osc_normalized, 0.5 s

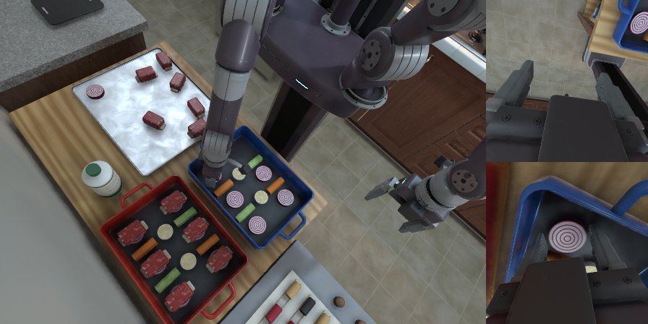R 419 50 27, 0 -1 -100, -82 -58 1, 63. L 216 446 231, 0 0 -100, 1 -100 0, 94. Base. Camera 638 256 774, -38 -21 -90, -72 67 15

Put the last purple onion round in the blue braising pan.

[0.055, -0.246, 0.428, 0.001, -0.002, 0.008, -0.35, 0.000, 0.000, 0.000, 0.000, 0.000, 0.000, -1.00, 0.000, 0.000, 0.000]
